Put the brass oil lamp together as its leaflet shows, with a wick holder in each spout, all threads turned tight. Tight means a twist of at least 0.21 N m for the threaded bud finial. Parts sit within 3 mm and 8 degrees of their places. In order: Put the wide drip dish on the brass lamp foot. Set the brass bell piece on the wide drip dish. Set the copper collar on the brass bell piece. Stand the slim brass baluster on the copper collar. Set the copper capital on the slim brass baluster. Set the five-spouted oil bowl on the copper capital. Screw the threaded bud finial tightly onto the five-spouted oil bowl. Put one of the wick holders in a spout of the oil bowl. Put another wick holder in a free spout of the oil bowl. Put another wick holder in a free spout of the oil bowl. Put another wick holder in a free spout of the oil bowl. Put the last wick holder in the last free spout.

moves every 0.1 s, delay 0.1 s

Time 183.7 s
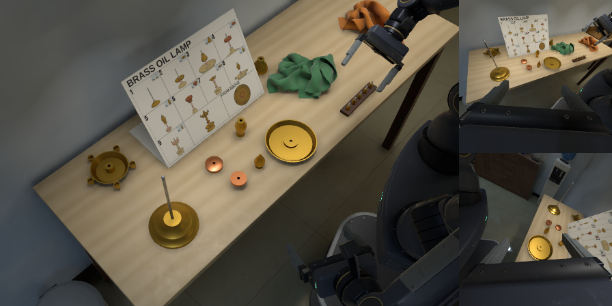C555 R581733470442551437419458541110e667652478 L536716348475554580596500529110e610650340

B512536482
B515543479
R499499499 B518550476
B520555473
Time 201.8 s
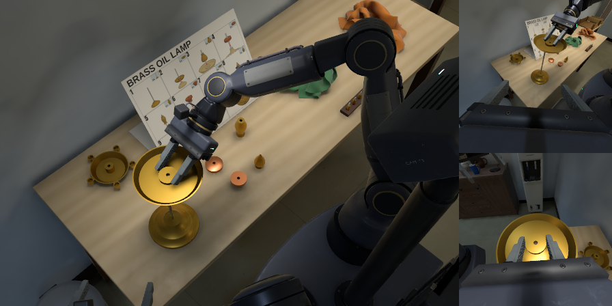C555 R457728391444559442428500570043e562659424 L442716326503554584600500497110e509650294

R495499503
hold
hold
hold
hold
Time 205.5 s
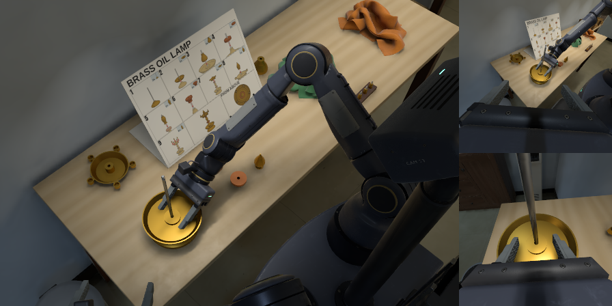C555 R455784392444559442428500570070e540695447 L442716326503554584600500496110e509650294

R510478512500501500500
R512474519500504500500
R512476525500507500497
R512479537500510500500
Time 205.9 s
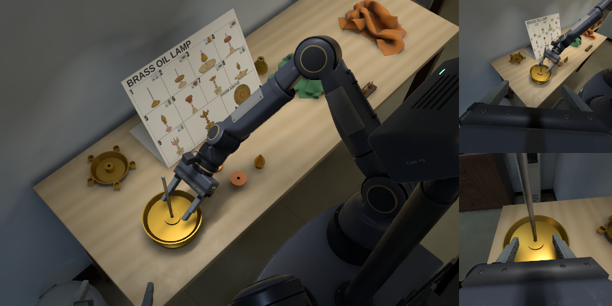C555 R458777397442559444430500572070e546688446 L442716326503554584600500496110e509650294

R513481547500511501500
R515483552499511501497
R516486551499510500500e530490505
R518488552500509500500
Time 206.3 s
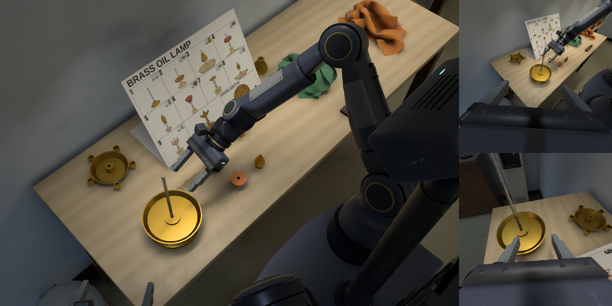C555 R463769416434559453442500582066e559681448 L442716326503554584600500496110e509650294

R519489553500509500497
R520490551500509500500
R521491552500509501500
R522492552500509501500
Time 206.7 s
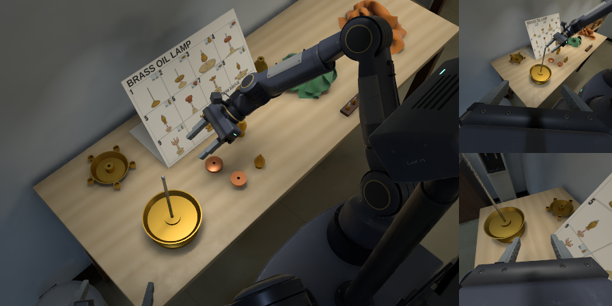C555 R471764438428559463454500589063e570677449 L442716326503554584600500496110e509650294

R524494552500509500500
R524495549500509500500
R526497550500510501496
R526497550500510501500
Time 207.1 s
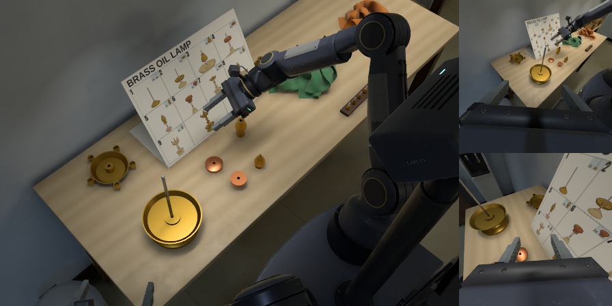C555 R481762461423558473467500594063e578676450 L442716326503554584600500496110e509650294

R527498550500509500500
R528499549500509500500
R529501547500509501500
R530502548500510501500
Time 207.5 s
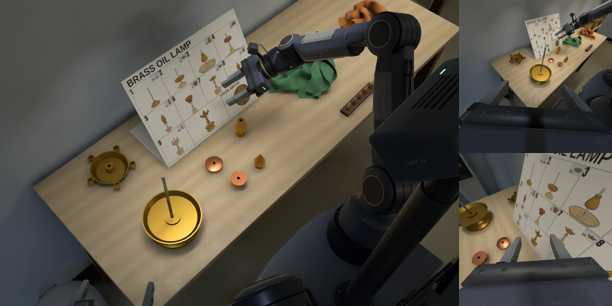C555 R492761483420558484480500598059e584677451 L442716326503554584600500496110e509650294

R530504547500510501500
R531505547500510501500
R532506547500511501497
R533507547501511501500
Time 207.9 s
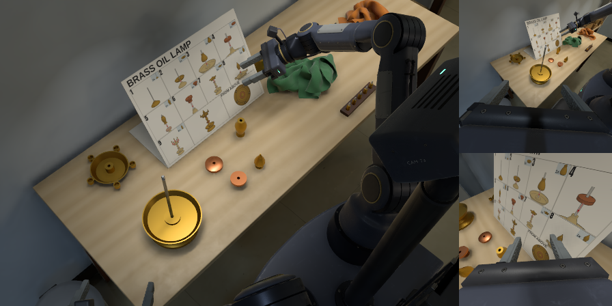C555 R506763503418557495495501600059e589682455 L442716326503554584600500496110e509650294

R533509546501512501500
R533512545500512501500
R531515543500512501500
R525516537501512501500
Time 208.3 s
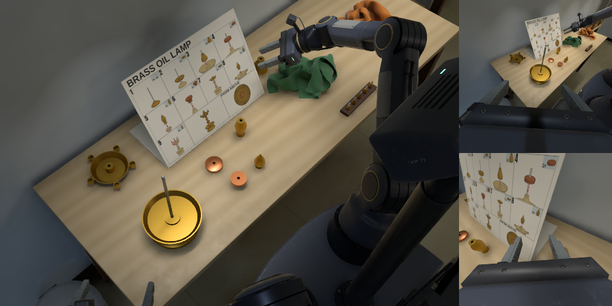C555 R520767524417555510512500599056e592689459 L442716326503554584600500496110e509650294

R518515529501511501500
R510511519501509501500
R503508509500506500500
R499504503500504500500
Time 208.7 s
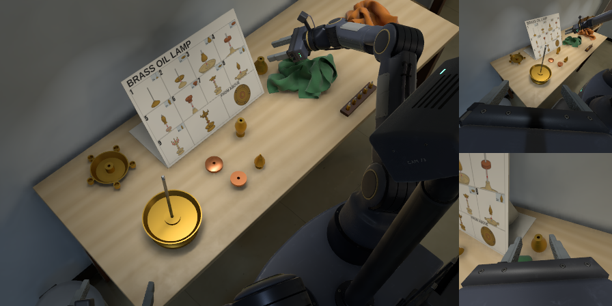C555 R528774537419554523527500596056e594696463 L442716326503554584600500496110e509650294

R498502501
R499501500
hold
hold
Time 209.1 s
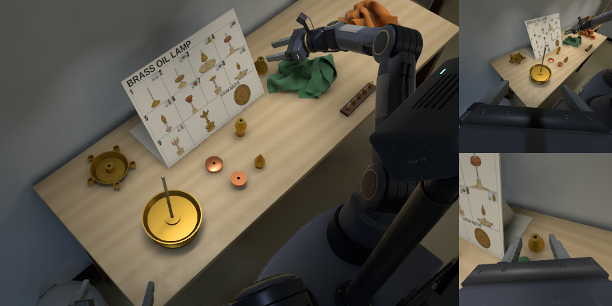C555 R528776538420554525530500595056e594697463 L442716326503554584600500496110e509650294

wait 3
R500498498
hold
hold
R500499499
hold
R499500499
R493507501
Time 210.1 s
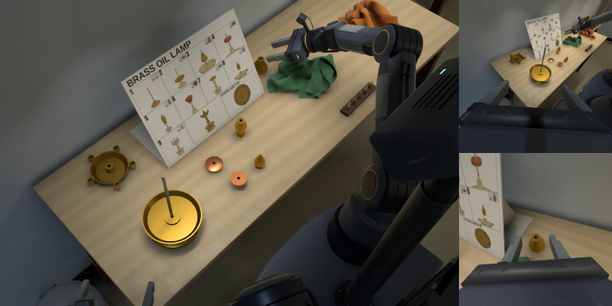C555 R527775538420554525530500595056e594697463 L442716326503554584600500496110e509650294

R487514503
R483518504
R484517504
R488513502
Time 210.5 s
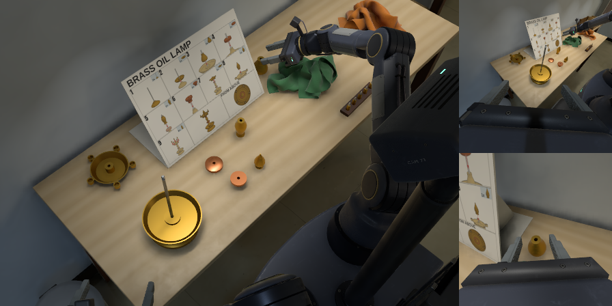C555 R522781539420554525530500595056e591702465 L442716326503554584600500497110e509650294

R492509501
hold
hold
hold
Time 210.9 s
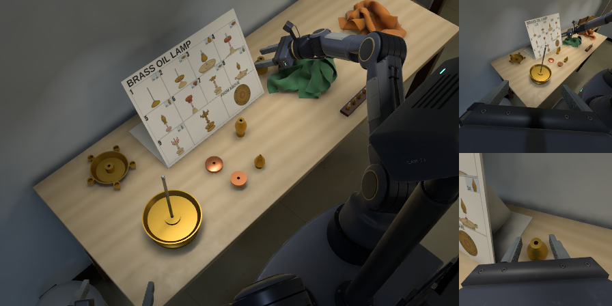C555 R519785540420554525530500595056e588706467 L442716326503554584600500496110e509650294

R500499499500500500460
R500499499500500500460
R500500499500500500460
hold
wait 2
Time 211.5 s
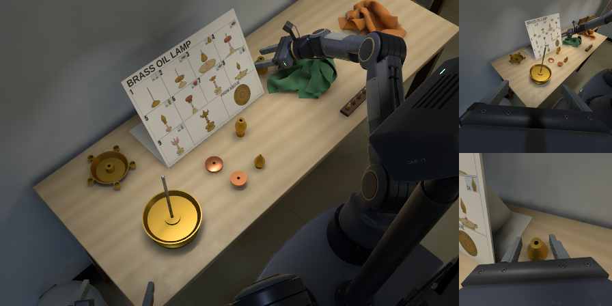C555 R518785540420554525530500595056e588706467 L442716326503554584600500496110e509650294

hold
hold
hold
R500498500501500500460
R500498500501500500469
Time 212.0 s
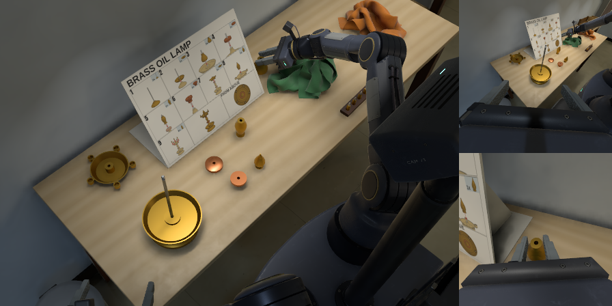C555 R518785540420554525530500595031e588706467 L442716326503554584600500496110e509650294

R500499499
hold
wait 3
R501490499
R502480498500499500500
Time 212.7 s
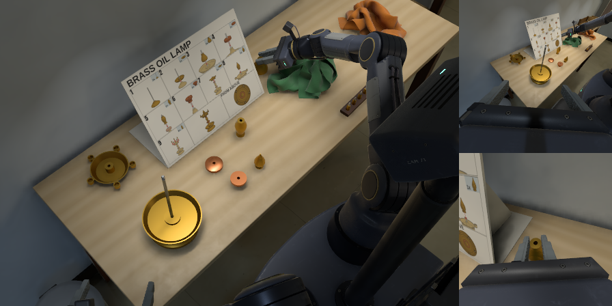C555 R518785540420554526530500595023e588706467 L442716326503554584600500496110e509650294

R505466494500498501500
R509458489500496501500
R508451482500494500500
R504450476501493500500
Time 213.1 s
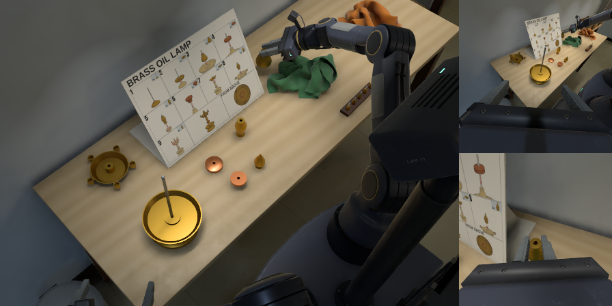C555 R521772537419554522526500596023e590698464 L443716326503554584600500496110e509650294

R497451469501491501500
R491455463500490501500
R485461459500490501500
R482465456500490500500
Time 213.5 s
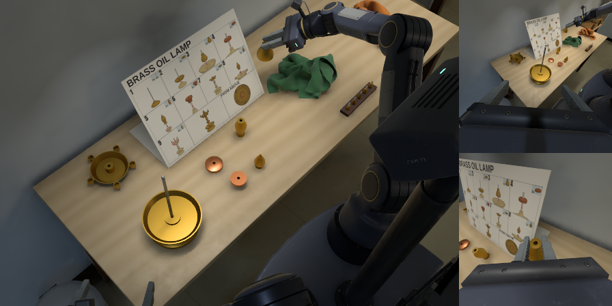C555 R519752524417554511514500599023e593682455 L443716326503554584600500497110e509650294

R479470454500490500500
R477473454500490501500
R475476452500490501500
R475479452500491500500
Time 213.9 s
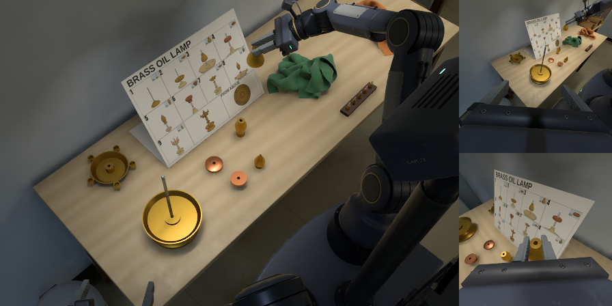C555 R510741504416554499499500600023e592672446 L442716326503554584600500497110e509650294

R475480451500491501500
R475481452500491501500
R475483451500491500500
R475484451500491500500
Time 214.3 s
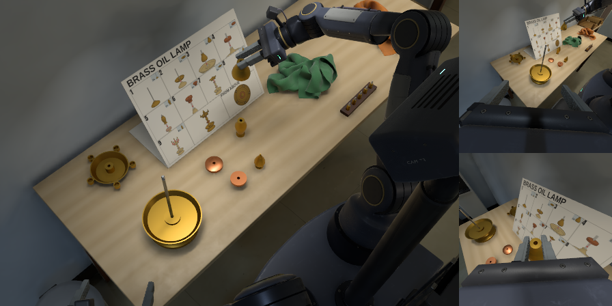C555 R498733484417554488486500599023e592665438 L442716326503554584600500496110e509650294

R475484452500491501500
R476485452500491501500
R476485451500491500500
R476486452500491500500
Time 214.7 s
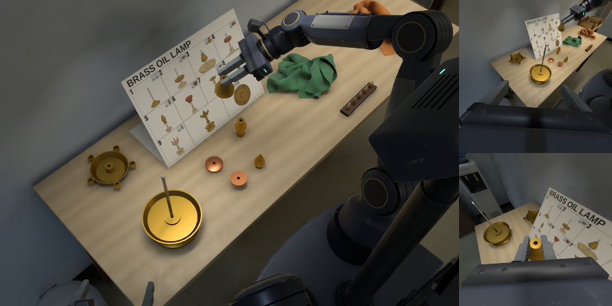C555 R487728463419554477473500596023e590661433 L442716326503554584600500497110e509650294

R476486451500491501500
R477486452500491501500
R477486450500491500500e491498498
R477487450500491500500
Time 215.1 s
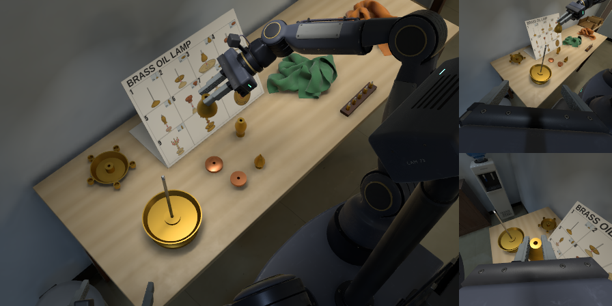C555 R476723442423554467460500592023e586659430 L442716326503554584600500497110e509650294

R478488451500491501500
R478488451500491501500
R478487449500490501500
R480489451499490500500
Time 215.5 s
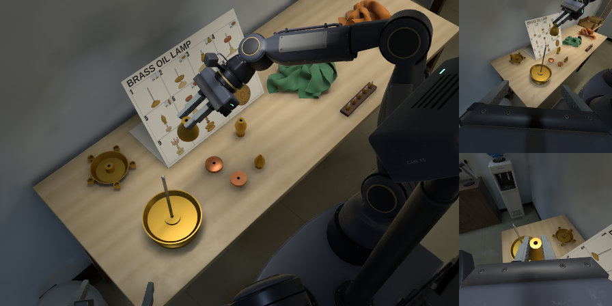C555 R467719423428554458449500586023e580658429 L442716326503554584600500497110e509650294

R480490450499489500500
R482493452500489501500
R486497459500489501500
R490500469500490500500
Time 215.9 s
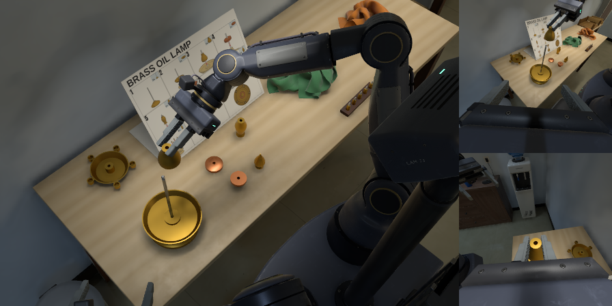C555 R457715399436554445435500576023e570659427 L442716326503554584600500497110e509650294

R495503483500493500500
R500503494500496501500
hold
hold
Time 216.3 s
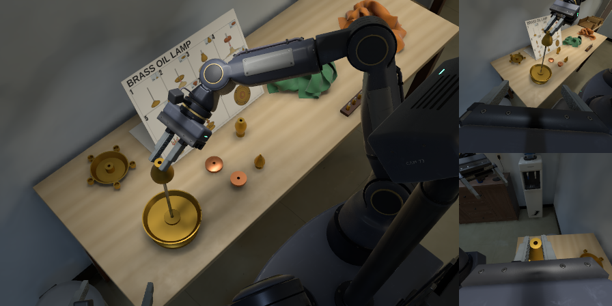C555 R454717392442555440428500569023e563661428 L442716326503554584600500497110e509650294

R502498500
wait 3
R502498501
R503498501
R503498501
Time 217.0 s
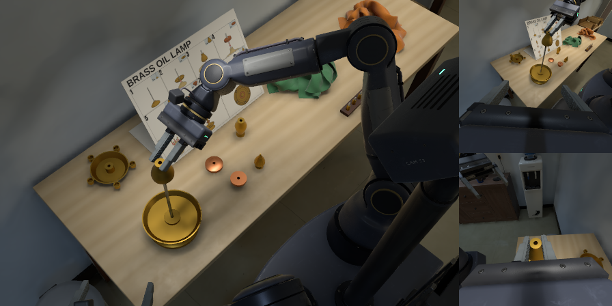C555 R454718392442555439428500569023e563661428 L442716326503554584600500496110e509650294

hold
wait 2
R501499500
R500500499
R501501499
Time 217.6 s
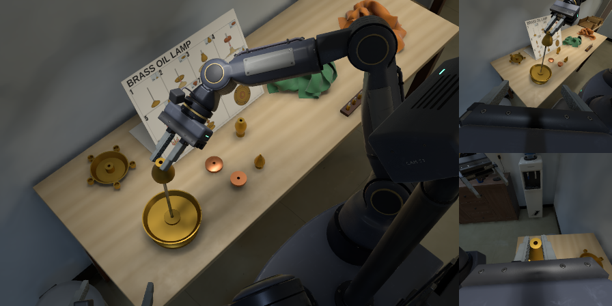C555 R454718392442555440428500569023e563661428 L442716326503554584600500496110e509650294

R502502499
R502502500499500500500
R502502500
R502502500
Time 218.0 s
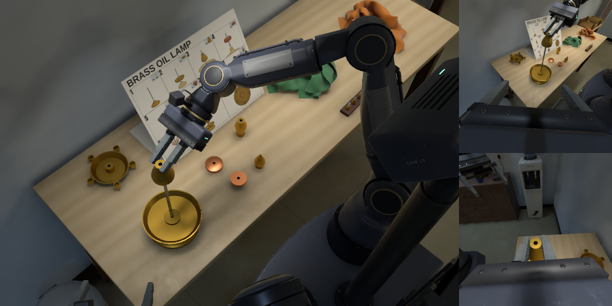C555 R454719392442554440428500569023e563662428 L442716326503554584600500496110e509650294

R502502500
hold
hold
hold
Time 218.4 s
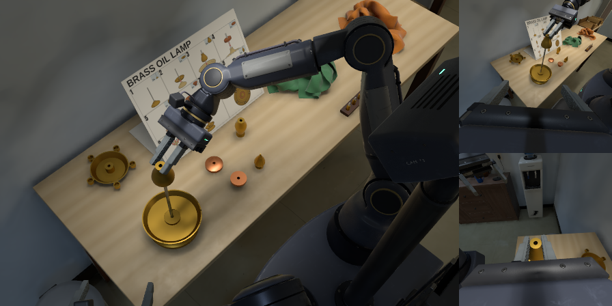C555 R454721392442554439428500569023e562662429 L442716326503554584600500496110e509650294

R502511500
R502525500
R502535500
R502538501
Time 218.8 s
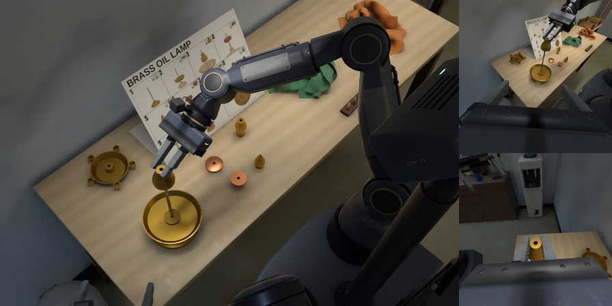C555 R454726392442554439428500569023e561664431 L442716326503554584600500497110e509650294

R502540500
R502540500
R502540500
R502540500
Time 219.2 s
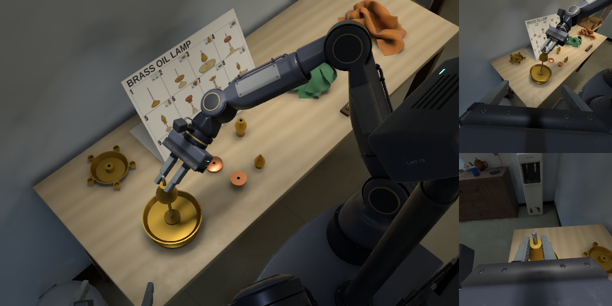C555 R454744392442554439428500569023e555672437 L442716326503554584600500496110e509650294

R502540500
R502539500
R502533500
R502525500
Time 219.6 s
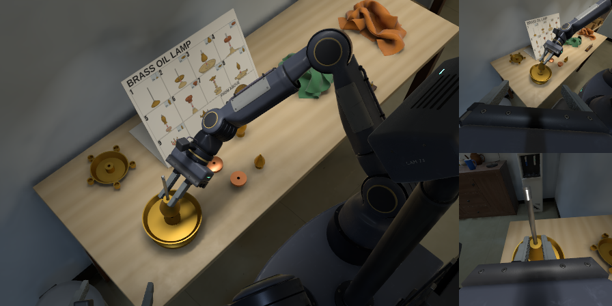C555 R454762392442554439428500569023e549683445 L442716326503554584600500497110e509650294

R502515500
R502508500500500500533
R502503500
R502500500
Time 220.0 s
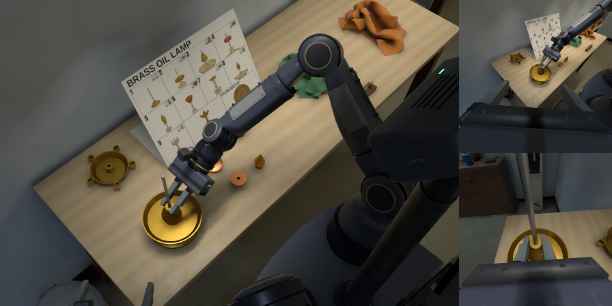C555 R454771392442554439428500569023e546690448 L442716326503554584600500496110e509650294

hold
hold
hold
hold
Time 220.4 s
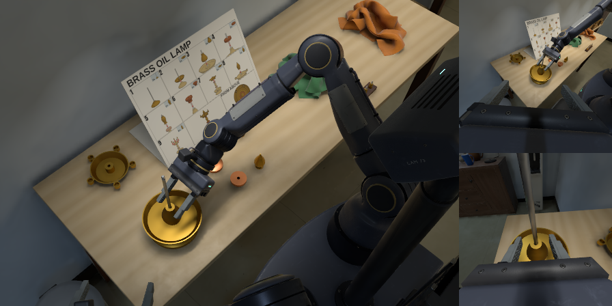C555 R454771392442554439428500569056e546690448 L442716326503554584600500497110e509650294

hold
R507492507e510496504
R514485515e519489504
R518485521501503499500
R518492524502506498510
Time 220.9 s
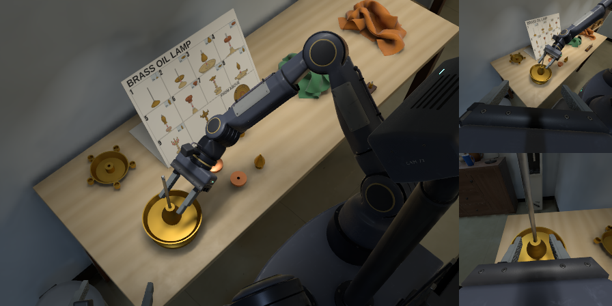C555 R456769394442554439428500569056e550688449 L442716326503554584600500496110e509650294

R520502534504510496500
R523513542505513494518
R526517544505514493500
R527517544505514493507
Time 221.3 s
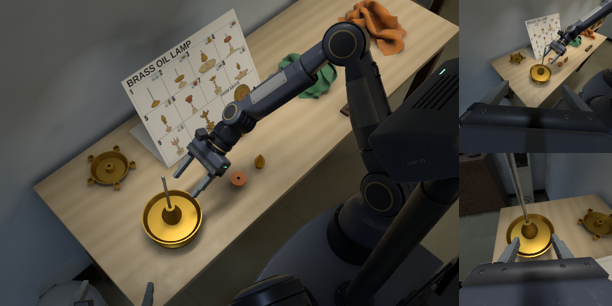C555 R464768407438560449436500577066e560682449 L442716326503554584600500496110e509650294

R529516545504515494500
R530516544503515495503
R530516542503516494500
R527515538502516495500
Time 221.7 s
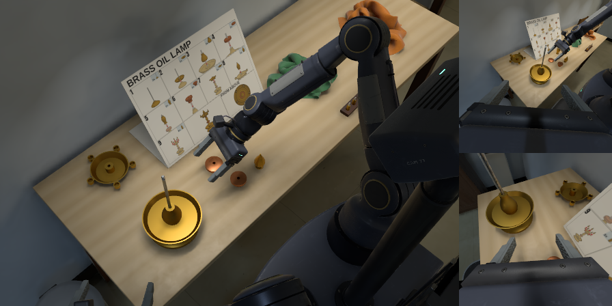C555 R477776429435569469457500590083e570679451 L442716326503554584600500496110e509650294

R519515529501514496500
R512515519501511497500
R505513509501507498500
R501509503501504498500
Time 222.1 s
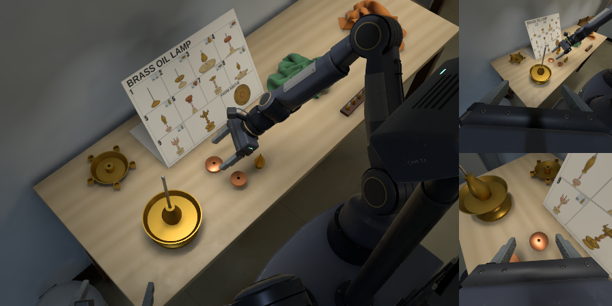C555 R486783442434574484477500597083e575680453 L442716326503554584600500497110e509650294

R500506501
R499503500500501500500
hold
hold
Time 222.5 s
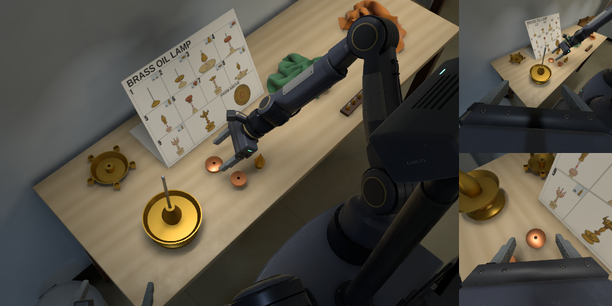C555 R486786443435575487481500598083e575683454 L442716326503554584600500496110e509650294

hold
hold
hold
R500500499
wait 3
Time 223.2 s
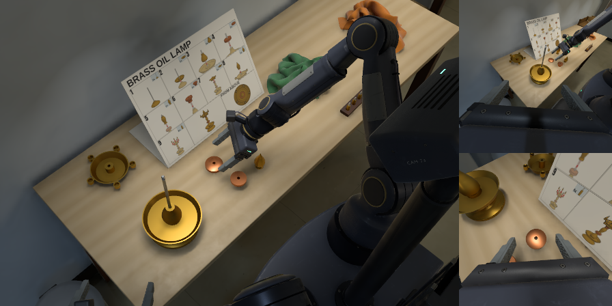C555 R485786443435575487481500598083e574683455 L442716326503554584600500496110e509650294

R497507499
R493515498
R492518497501501500500
R493517497
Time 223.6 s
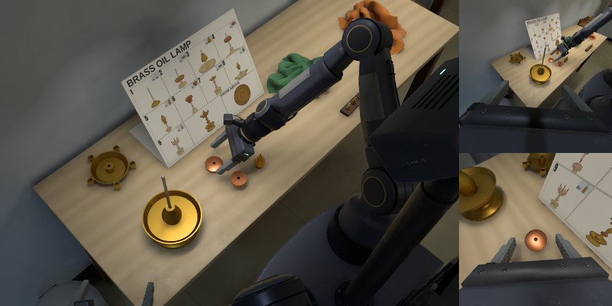C555 R483791442435575487481500598083e573687457 L442716326503554584600500497110e509650294

R495513498
R497508499
hold
hold
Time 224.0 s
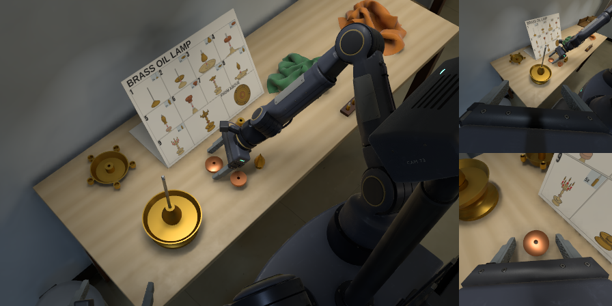C555 R481796442435575488482500598083e571694460 L442716326503554584600500496110e509650294

hold
R501500500500500500460
R500500500500500500460
R500500499500500500460
R501499499500500500460
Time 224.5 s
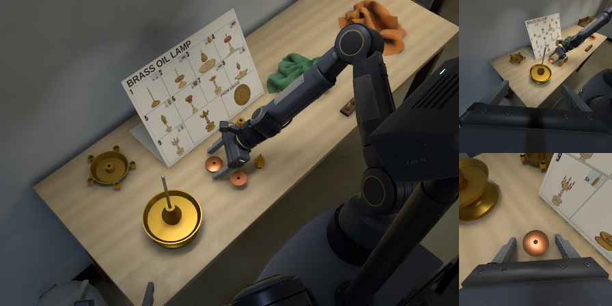C555 R481796442435575488482500598073e571694461 L442716326503554584600500496110e509650294

R501499499500500500460
R501499500500500500460
R501499500500500500490
R501499500500500500490
R500499500500500500490
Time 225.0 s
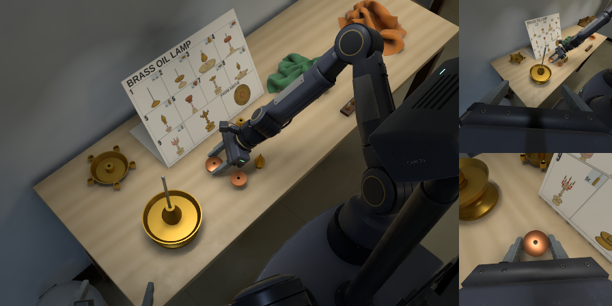C555 R481796442435575488482500598053e571694460 L442716326503554584600500496110e509650294

hold
hold
hold
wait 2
R501490500
